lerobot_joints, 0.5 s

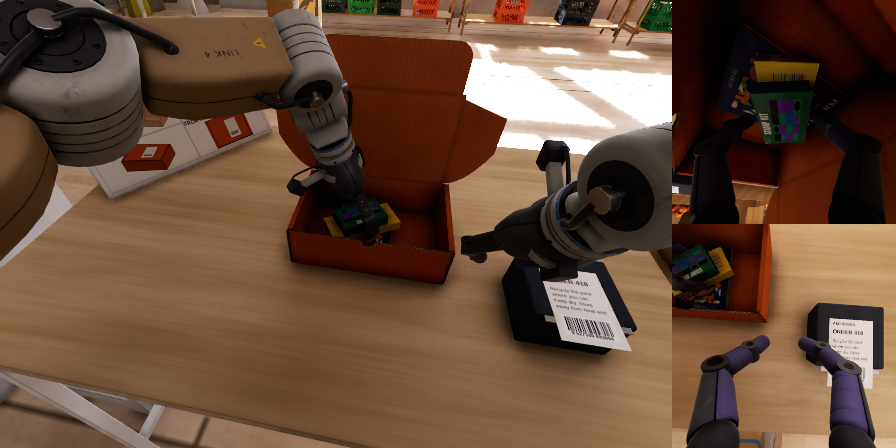R joints 137 16 -110 129 -70 1 -68, 400 -152 136, 50 -1 -87, -1 -100 0, 33, tips 0 -25 146, 0 25 146. L joints 110 -4 -119 53 -54 30 11, 547 35 52, 18 -27 -95, 84 54 0, 68, tips 0 43 146, 0 -42 147. Torso joints 414. Base. Head 9 44. Camera 112 12 447, 71 11 -70, 15 -99 0
{"right_j1.pos": 137.5, "right_j2.pos": 15.6, "right_j3.pos": -109.6, "right_j4.pos": 129.4, "right_j5.pos": -69.7, "right_j6.pos": 1.4, "right_j7.pos": -68.1, "right_grip.pos": 26, "right_thumb_x.pos": 0.0, "right_thumb_y.pos": -25.1, "right_thumb_z.pos": 145.6, "right_index_x.pos": 0.0, "right_index_y.pos": 24.7, "right_index_z.pos": 146.1, "left_j1.pos": 110.0, "left_j2.pos": -4.0, "left_j3.pos": -119.2, "left_j4.pos": 53.1, "left_j5.pos": -53.6, "left_j6.pos": 29.7, "left_j7.pos": 11.0, "left_grip.pos": 54, "left_thumb_x.pos": 0.0, "left_thumb_y.pos": 42.6, "left_thumb_z.pos": 145.8, "left_index_x.pos": 0.0, "left_index_y.pos": -42.1, "left_index_z.pos": 146.5, "t1.pos": 413.7, "forward.pos": 0.0, "left.pos": 0.0, "turn_left.pos": 0.0, "pan.pos": 8.7, "tilt.pos": 43.8}

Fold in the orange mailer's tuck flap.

{"right_j1.pos": 137.4, "right_j2.pos": 15.6, "right_j3.pos": -109.6, "right_j4.pos": 129.4, "right_j5.pos": -69.6, "right_j6.pos": 1.3, "right_j7.pos": -68.2, "right_grip.pos": 27, "right_thumb_x.pos": 0.0, "right_thumb_y.pos": -25.7, "right_thumb_z.pos": 145.6, "right_index_x.pos": 0.0, "right_index_y.pos": 25.5, "right_index_z.pos": 146.1, "left_j1.pos": 117.8, "left_j2.pos": -3.7, "left_j3.pos": -117.0, "left_j4.pos": 54.0, "left_j5.pos": -59.0, "left_j6.pos": 35.1, "left_j7.pos": 11.0, "left_grip.pos": 54, "left_thumb_x.pos": 0.0, "left_thumb_y.pos": 42.4, "left_thumb_z.pos": 145.8, "left_index_x.pos": 0.0, "left_index_y.pos": -43.1, "left_index_z.pos": 146.5, "t1.pos": 413.7, "forward.pos": 0.0, "left.pos": 0.0, "turn_left.pos": 0.0, "pan.pos": 8.6, "tilt.pos": 43.8}
